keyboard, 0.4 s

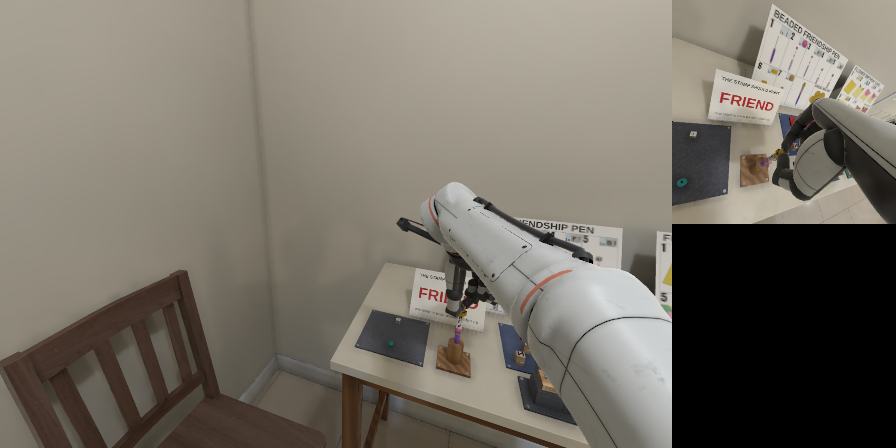R 284 394 548, -1 100 1, 82 0 58, 0, tips 24 51 154, 26 81 156, 9 64 90, -14 60 80, -31 59 72. Base. Camera 540, 0 32 95, 100 0 0

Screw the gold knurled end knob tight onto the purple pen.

> a2 e37 index 0 -1 0 middle 0 0 -1
